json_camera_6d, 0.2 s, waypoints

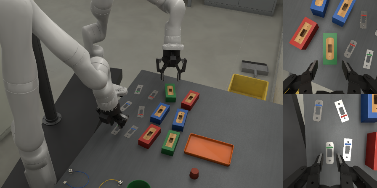R -100 112 1210, 13 57 81, 89 29 -34, 35. L 132 -78 1401, -1 93 35, -100 -1 0, 62. Camera 905, 1 -77 -64
{"right": {"position": [-0.100, 0.112, 1.210], "rotation": [0.430, -0.767, 0.476, 0.894, 0.289, -0.343], "gripper": 0.035}, "left": {"position": [0.132, -0.078, 1.401], "rotation": [-0.008, 0.355, -0.935, -1.000, -0.014, 0.003], "gripper": 0.062}}

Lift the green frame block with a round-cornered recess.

{"right": {"position": [-0.101, 0.117, 1.214], "rotation": [0.433, -0.766, 0.475, 0.893, 0.291, -0.344], "gripper": 0.035}, "left": {"position": [0.132, -0.074, 1.406], "rotation": [-0.013, 0.356, -0.934, -1.000, -0.012, 0.010], "gripper": 0.062}}
